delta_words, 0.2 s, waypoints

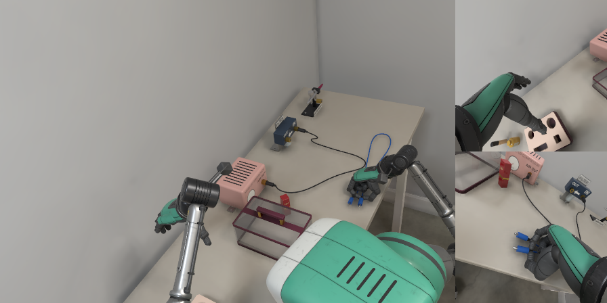R 253 1057 974, -11 99 -12, -77 0 64, 0, tips 18 37 105, 21 53 107, 7 43 69, -10 40 62, -21 39 56. L -231 774 676, 0 100 0, 80 0 -59, 96, tips 15 12 123, 21 -106 124, 4 -106 125, -13 -107 122, -28 -104 102. Base. Camera 1053, -11 62 77, 98 17 0

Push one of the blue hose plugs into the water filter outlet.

R right 0 tipaway 0t501508496i499492496m500500497r500500498l500501498 L right 0 B500500500
